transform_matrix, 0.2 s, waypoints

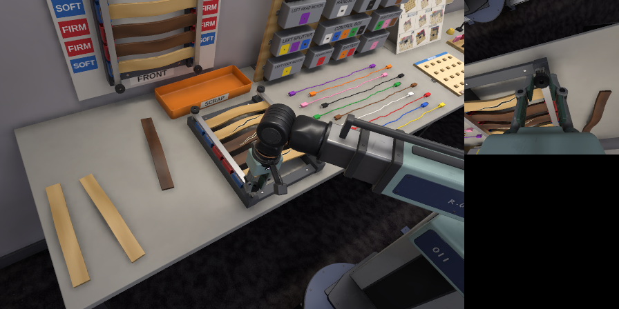R 354 -443 851, 0 0 -100, 98 -20 0, 28. Base. Camera 726 -148 1517, -43 -47 -77, -84 53 14
matrix: 0.198 0.980 0.001 0.354 0.980 -0.198 0.003 -0.443 0.003 0.000 -1.000 0.851; gripper: 0.028
base: 0.000 0.000 0.000

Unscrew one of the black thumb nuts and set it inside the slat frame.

matrix: 0.176 0.984 0.001 0.354 0.984 -0.176 0.003 -0.443 0.003 0.001 -1.000 0.853; gripper: 0.000
